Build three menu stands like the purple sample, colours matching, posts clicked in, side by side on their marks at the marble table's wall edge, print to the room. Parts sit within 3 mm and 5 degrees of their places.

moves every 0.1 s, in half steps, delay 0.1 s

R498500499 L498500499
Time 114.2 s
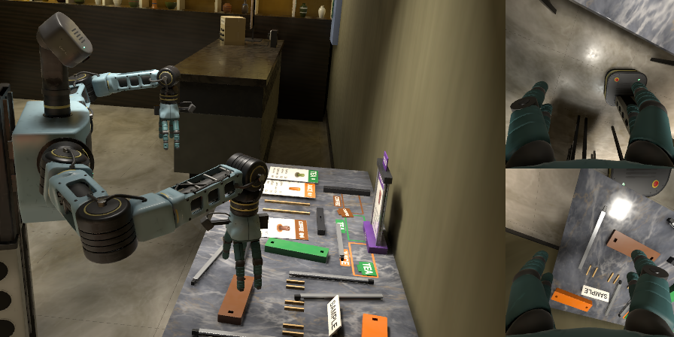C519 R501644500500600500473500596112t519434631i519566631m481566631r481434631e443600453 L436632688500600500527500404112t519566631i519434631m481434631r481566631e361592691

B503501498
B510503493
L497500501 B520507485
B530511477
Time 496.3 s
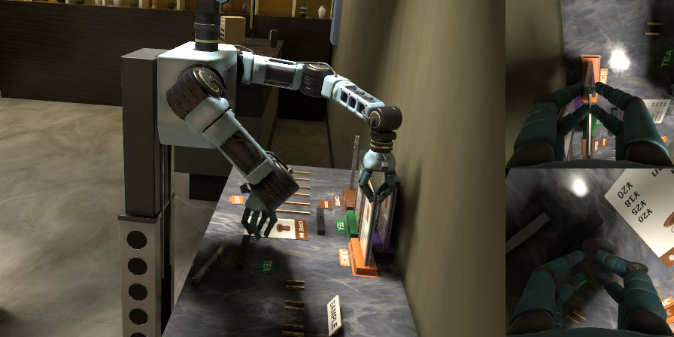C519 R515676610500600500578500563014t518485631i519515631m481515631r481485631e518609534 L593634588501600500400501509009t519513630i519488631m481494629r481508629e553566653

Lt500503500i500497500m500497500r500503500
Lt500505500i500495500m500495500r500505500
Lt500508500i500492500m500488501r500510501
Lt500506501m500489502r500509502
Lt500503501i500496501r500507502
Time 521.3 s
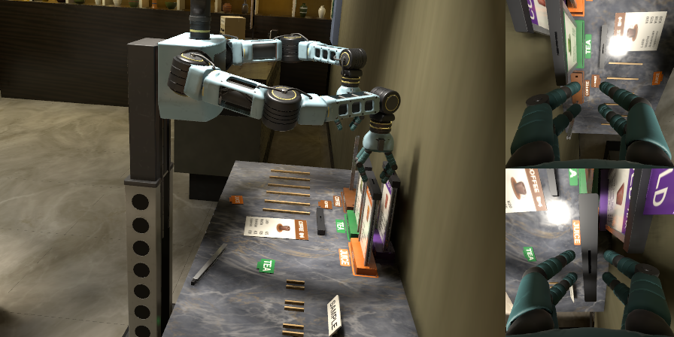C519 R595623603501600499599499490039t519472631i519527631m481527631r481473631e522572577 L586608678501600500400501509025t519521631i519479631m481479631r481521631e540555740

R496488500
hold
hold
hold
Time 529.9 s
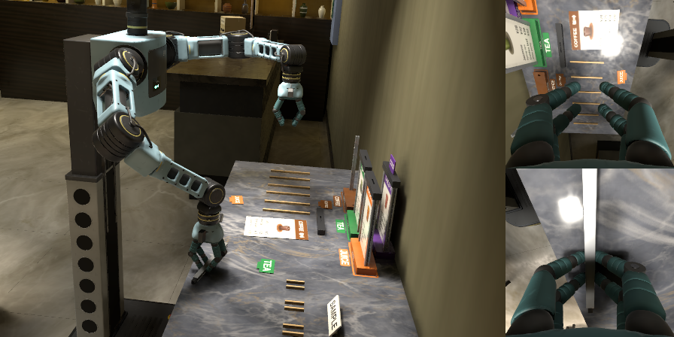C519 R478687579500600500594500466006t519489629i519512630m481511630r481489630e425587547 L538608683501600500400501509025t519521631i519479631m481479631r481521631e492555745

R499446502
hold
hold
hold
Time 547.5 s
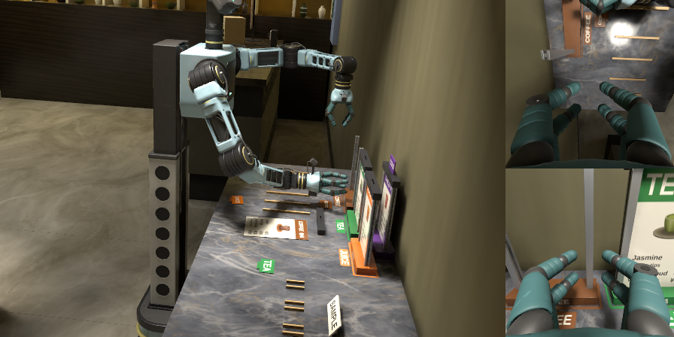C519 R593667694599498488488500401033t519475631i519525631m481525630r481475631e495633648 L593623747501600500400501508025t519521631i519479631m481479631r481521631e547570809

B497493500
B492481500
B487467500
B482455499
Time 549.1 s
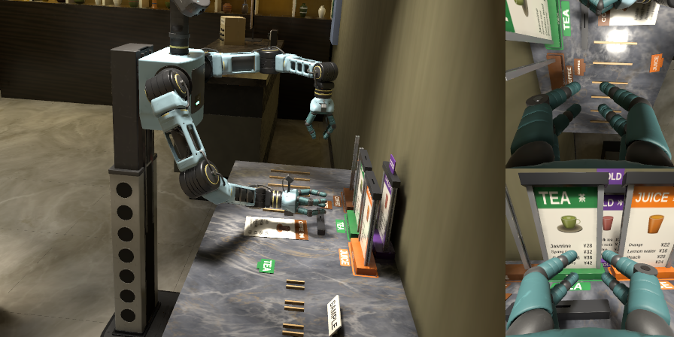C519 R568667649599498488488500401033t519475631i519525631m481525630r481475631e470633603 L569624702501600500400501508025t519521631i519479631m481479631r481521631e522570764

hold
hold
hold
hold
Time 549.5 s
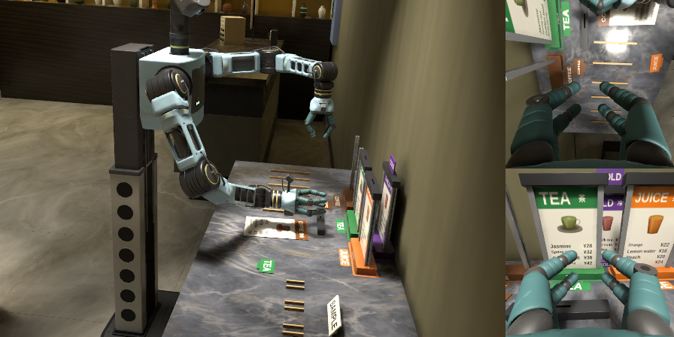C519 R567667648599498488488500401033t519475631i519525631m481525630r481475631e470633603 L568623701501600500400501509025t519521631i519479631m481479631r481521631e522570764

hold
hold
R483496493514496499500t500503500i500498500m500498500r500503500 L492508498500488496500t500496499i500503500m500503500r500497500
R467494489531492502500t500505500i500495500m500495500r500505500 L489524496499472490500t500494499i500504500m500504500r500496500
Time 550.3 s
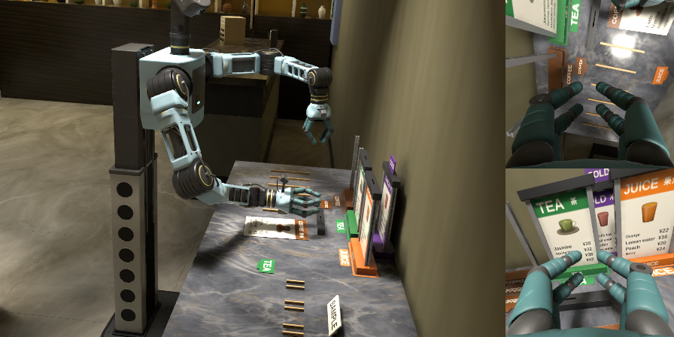C519 R559666645600503493493527404019t519482630i519517629m481518629r481483629e461631592 L566632701509600500402509485018t519517631i519483631m481483631r481517631e522574767

R416492457579498524500t500503501i500498501m500498501r500502501 L448634473488432484500t500493498i500510497m500510497r500490497
R424492460578502528500t500504499i500494499m500495499r500506499 L441630462484432488500t500487495i500518492m500518492r500481492
R434494467576508531500t500517492i500475488m500475488r500525488 L431618447481430494500t500502501i500498501m500498501r500502501
R443496470575512533500t500501500i500499500m500499500r500501500 L425602433478430499500m500493503
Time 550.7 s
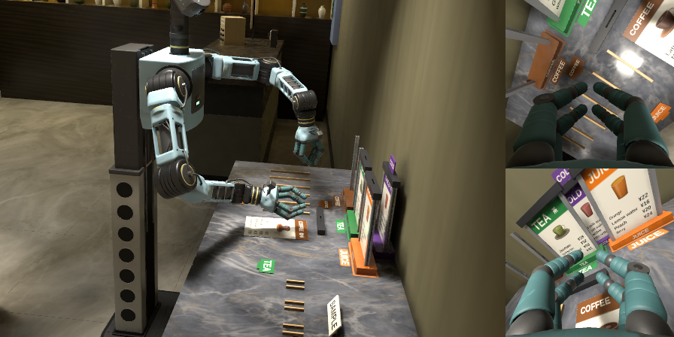C519 R546665639598518499488563423012t519486631i519514630m481515630r481486630e451624580 L559653697518598500415515450000t519508628i519495627m481494627r481506627e521584766

R451496477573516534500i500505502m500504502r500495502 L419582420475430507500t500507503i500490504
R458498481571520537500 L416560409474430513500r500505502
R463498484570522539500 L416540405474432518500
R468498487567526540500 L420524405474432522500
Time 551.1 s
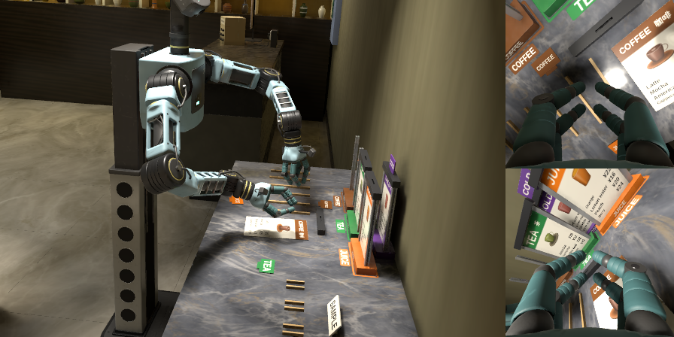C519 R539666635593536502468583455011t519486631i519514630m481514630r481486631e446618574 L546666684516599494439505421013t519515631i519486631m481486631r481514631e522593759

R473500492566528542500 L428514411474434526500
R476500493563532542500 L438510419474436529500
R481500496562536542500 L452508439478444527500
R484500496559538542500 L466508458482454524500
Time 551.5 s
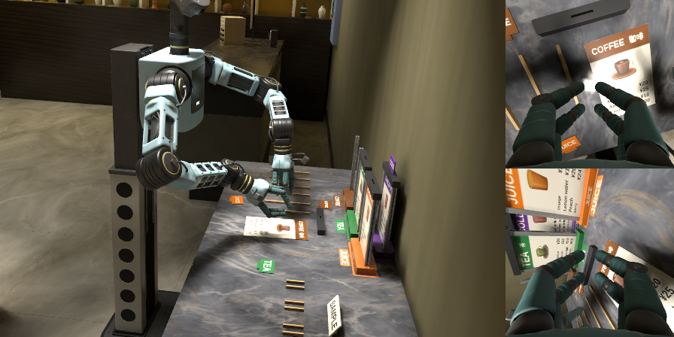C519 R534666633583555504445583492013t519486631i519515631m481515631r481485631e445614571 L535669670506599484472487405014t519515631i519485631m481485631r481515631e521600753

R486500497558540544500 L478506474487466518500
R488500498555542545500 L486506488492478514500
R489500499552546546500 L491504495495486509500
R493502501550548546500
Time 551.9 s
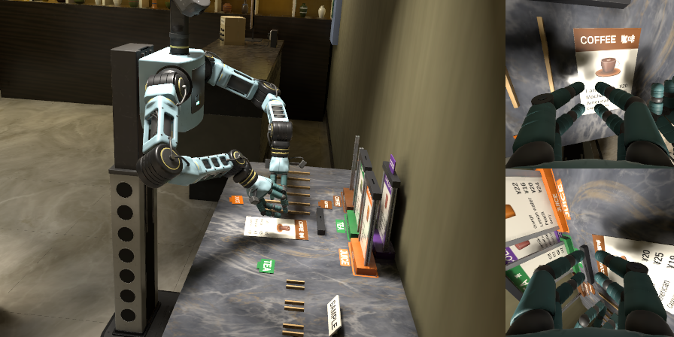C519 R532667632570571507431565530013t519486631i519515631m481515631r481485631e447612570 L532670666499598479491479403014t519515631i519485631m481485631r481515631e519602752

R495502502549550548500
R495502502546552549500
R494502503542554547500
R495502502540556548500
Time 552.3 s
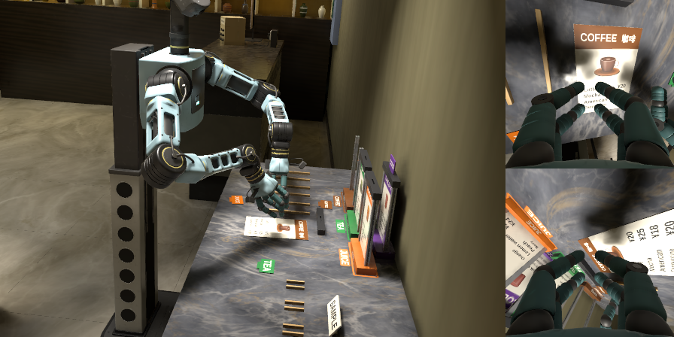C519 R531668632553584511431535563013t519486631i519515631m481515631r481485631e450614571 L531670665498597478494478403014t519515631i519485631m481485631r481515631e519603752

R496502503535558547500
R497502501532558550500
R496504503529560551500
R497504501527560550500
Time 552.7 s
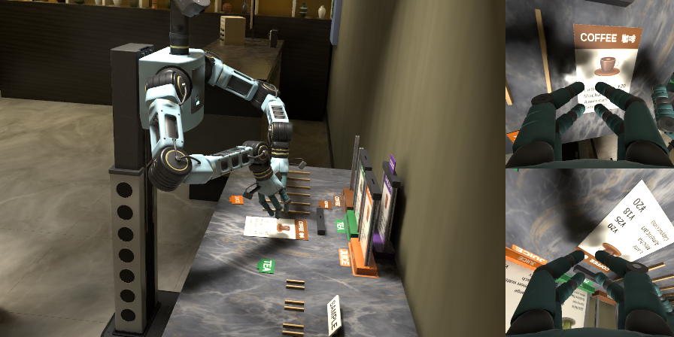C519 R530669632534593515450504586013t519486631i519515631m481515631r481485631e454617574 L531670665499597478494478403014t519515631i519485631m481485631r481515631e519603752

R497504501523562549500
R497504501518562549500
R497502501514556545500
R497502501509546537500
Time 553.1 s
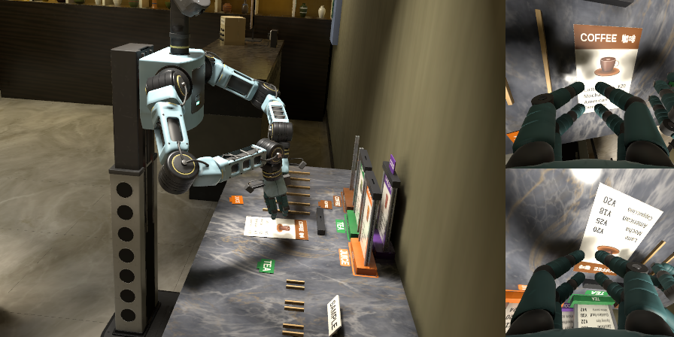C519 R530670632514597520483483597013t519486631i519515631m481515631r481485631e459621579 L531670665499597478494478403014t519515631i519485631m481485631r481515631e519603752

R499500502506532526500
R499502502504522518500
R499500502503514511500
hold
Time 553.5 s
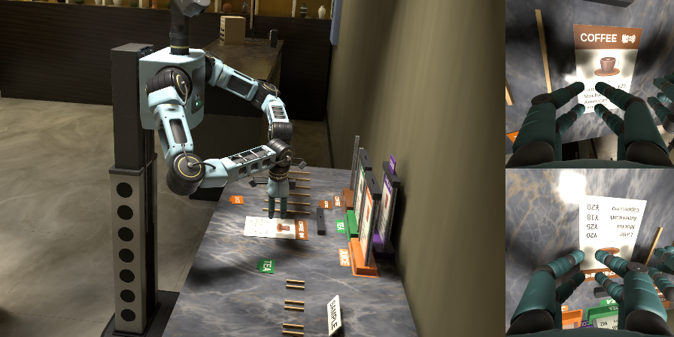C519 R529670632503598522504478597013t519486631i519515631m481515631r481485631e462622581 L531670665499597478494478403014t519515631i519485631m481485631r481515631e519603752

hold
hold
hold
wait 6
R499526502 L501526503
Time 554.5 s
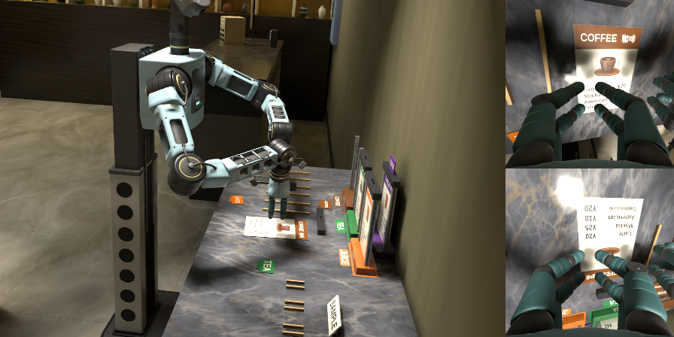C519 R529670632502597522506477597013t519486631i519515631m481515631r481485631e462622582 L531670665499597478494478403014t519515631i519485631m481485631r481515631e519603752

R501554503 L502554505500498500500
R503576504 L503578506
R503582504 L503584506
R500570504 L502572505
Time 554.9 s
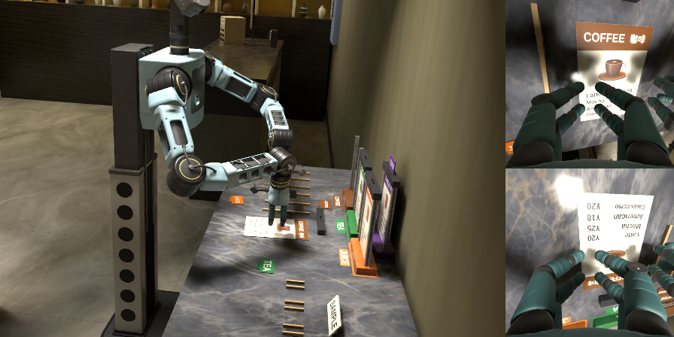C519 R530680632501597523506477597013t519486631i519515631m481515631r481485631e462624584 L532680666498598478495478403014t519515631i519485631m481485631r481515631e518607751

R499554502 L500554504
R498534503 L498534503
R498520503 L497522501
R498512503 L500514500
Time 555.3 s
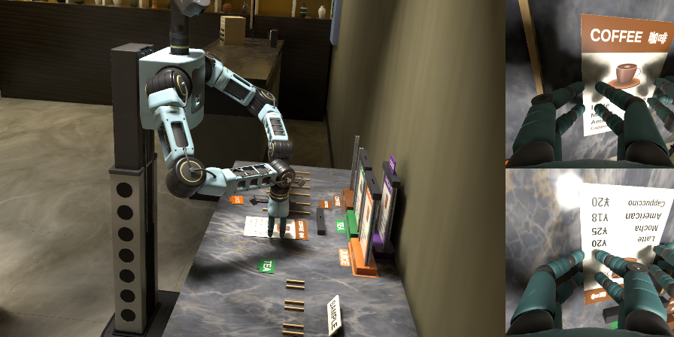C519 R530687633501597523506477597013t519486631i519515631m481515631r481485631e461626585 L532687666498598478495478403014t519515631i519485631m481485631r481515631e516610749

R498510503 L498510499
R499506506 L497506496
R499502511 L498502492
R499500513t500499500 L497500489
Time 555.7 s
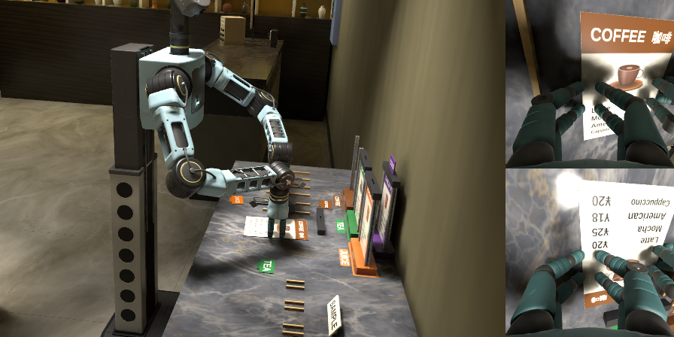C519 R530688633502597522506478597013t519485631i519515631m481515631r481485631e461626586 L532688666499598478494478403014t519515631i519485631m481485631r481515631e516610748

R499500513 L499500490
R499502513 L498502487
R499502513t499501500r500501500 L498502487
Li500502500
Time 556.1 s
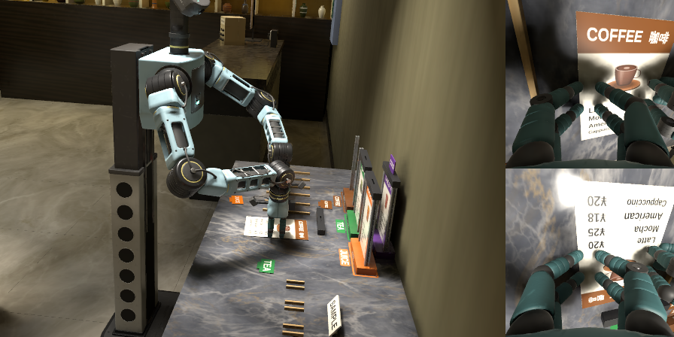C519 R530688635502598522506478597016t519483631i519515631m481515631r481483631e462627587 L532688664499598478495478403016t519515631i519483631m481483631r481515631e516610747

Rt500504499i500496499m500496499r500505499 Li500503500m500503500
Rt500508497i500490497m500490497r500512496
Rt500512495i500485494m500485494r500518493 Li500505499m500505499
Rm500488495 Li500506499m500506499
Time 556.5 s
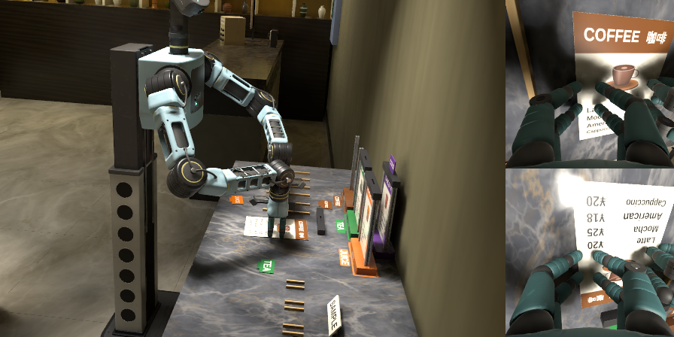C519 R530688634502598521506479598007t519484631i519507629m481507628r481484631e462627587 L532688664499598479495479402018t519515631i519481632m481481632r481515631e516610746

Rt500509497i500495498m500495498r500514495 Li500507499m500507499
Rt500505498i500503501m500503501r500509497 Lm500508499
R499496513t500504499i500506503m500506503r500506498 L497500496496500500500i500508498
R499490513t500502500i500507503m500507503r500505499 L497496496i500509498m500509498
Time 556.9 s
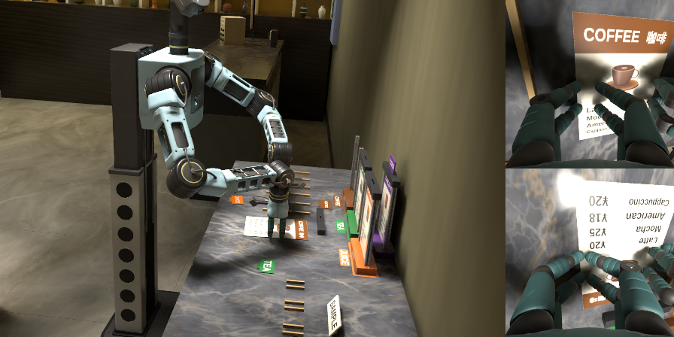C519 R530688634502598521506479598003t519485630i519504627m481504627r481485630e462627587 L532688664499598479495479402017t519515631i519482632m481482632r481515631e516610746

R500480512m500506502r500505499 L497484496m500510498
R500470509t500504499m500503501r500507498 L497472496i500510497m500510497
R498460508r500507498 L497460496i500511497m500511497
R496456507i500501500m500501500 L496454495i500511496m500511496
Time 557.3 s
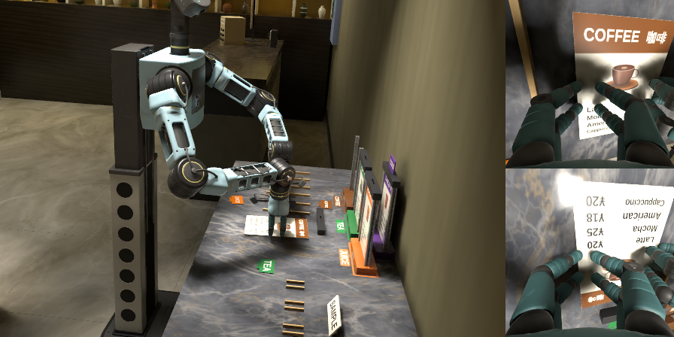C519 R530685635502598521506478597010t519483631i519509629m481509629r481483631e462626586 L532685664499598478495478403017t519515631i519482632m481482632r481515631e517609748

R498454508 L496454495i500511496m500512496
R500458509 L497458496i500512496
R503464520t500507498i500498500m500498500r500510497 L502464505i500512496m500512496
R505472532t500509497i500496498m500496498r500512495 L505472519i500512495
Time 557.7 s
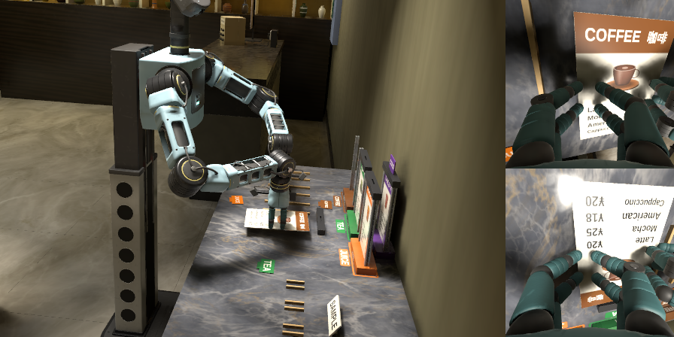C519 R530678635502598521506479597011t519482631i519509629m481510629r481482632e463625585 L532679664499598478495478403016t519515631i519483632m481483632r481515631e518606749

R511482554i500495498m500495498r500513495 L511480541497502501500m500512495
R515490575503502499500i500497499m500497499r500512496 L519488561497504501500i500512495
R521494597t500507498i500499500m500499500r500511496 L524494580m500513495
R527496611503504499500 L529496595498504499500i500512495
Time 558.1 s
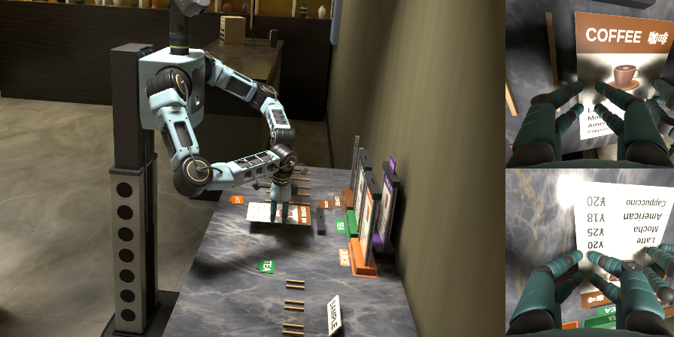C519 R533676643502598521507479597006t519483631i519505628m481506628r481483631e468627590 L535677673499598478494478403015t519515631i519484631m481484632r481515631e518604757

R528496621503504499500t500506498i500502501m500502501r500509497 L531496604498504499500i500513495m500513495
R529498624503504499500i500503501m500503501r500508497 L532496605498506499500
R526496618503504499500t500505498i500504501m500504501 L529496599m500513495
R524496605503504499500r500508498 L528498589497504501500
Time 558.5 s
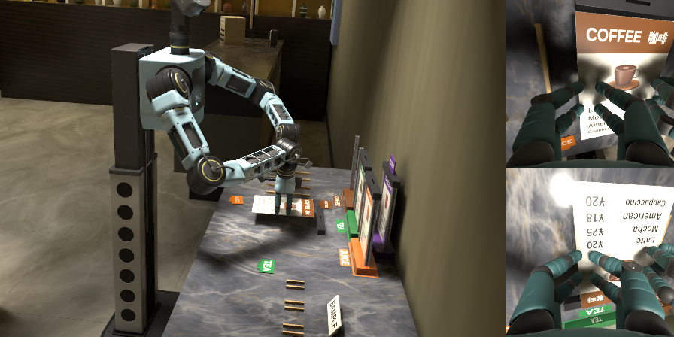C519 R537677660502598521509479597010t519482631i519507629m481508628r481482631e476629602 L541677690498598479491479403015t519515631i519484631m481484631r481515631e515602770

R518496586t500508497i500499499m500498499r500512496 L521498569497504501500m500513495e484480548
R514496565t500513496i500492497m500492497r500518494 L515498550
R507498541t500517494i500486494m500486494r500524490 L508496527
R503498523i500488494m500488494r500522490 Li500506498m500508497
